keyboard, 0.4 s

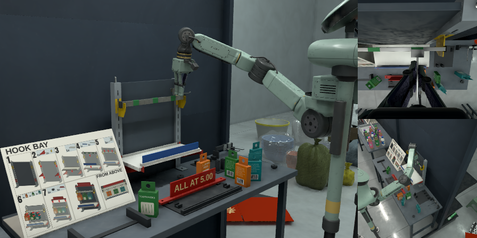R 7 187 1577, -10 99 10, 73 0 68, 3. Base. Camera 575, 0 19 98, 100 0 0

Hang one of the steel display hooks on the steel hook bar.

> a3 f13 w3 k1 l1 x3
